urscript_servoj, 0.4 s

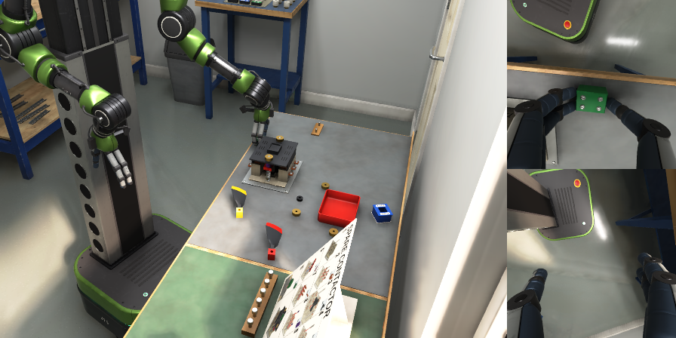R joints -7 -31 106 6 -112 11, 175 -201 889, 4 -1 -100, 100 -5 4, 126, tips 0 -75 146, 12 74 147, -12 74 147. L joints 23 -7 66 -43 -63 -73, 308 383 772, 1 -3 -100, -30 95 -4, 41, tips 0 29 144, 12 -29 146, -12 -29 146. Torso joints 840. Base. Camera 1186 -874 1732, -48 66 -58, 80 60 2
servoj([-0.1243, -0.5466, 1.8468, 0.1048, -1.9467, 0.1863]) # right
rq_move(0) # right
set_thumb([0.000, -0.075, 0.146]) # right
set_index([0.012, 0.074, 0.147]) # right
set_middle([-0.012, 0.074, 0.147]) # right
servoj([0.3935, -0.1221, 1.1545, -0.7553, -1.0996, -1.2792]) # left
rq_move(172) # left
set_thumb([0.000, 0.029, 0.144]) # left
set_index([0.012, -0.029, 0.146]) # left
set_middle([-0.012, -0.029, 0.146]) # left
set_torso([0.840])
set_base([0.000, 0.000, 0.0000])

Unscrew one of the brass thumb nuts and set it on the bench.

servoj([0.3942, -0.1330, 1.1824, -0.7498, -1.1116, -1.2931]) # left
rq_move(148) # left
set_thumb([0.000, 0.035, 0.144]) # left
set_index([0.012, -0.034, 0.146]) # left
set_middle([-0.012, -0.034, 0.146]) # left
